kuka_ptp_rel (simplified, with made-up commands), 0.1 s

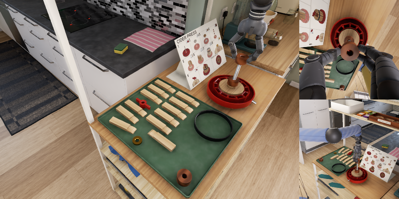R joints 111 58 -122 99 -76 8 -80, 739 -501 255, -1 -1 -100, -87 -49 1, 45, tips 0 -34 176, 15 33 178, -15 34 178. Torso joints 899. Base. Camera 296 295 736, 61 -38 -69, -53 -85 -1

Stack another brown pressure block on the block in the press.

PTP_REL {A1 -0.12, A2 -0.02, A3 -0.02, A4 -0.17, A5 0.11, A6 -0.03, A7 -0.13}
GRIP(30.4)
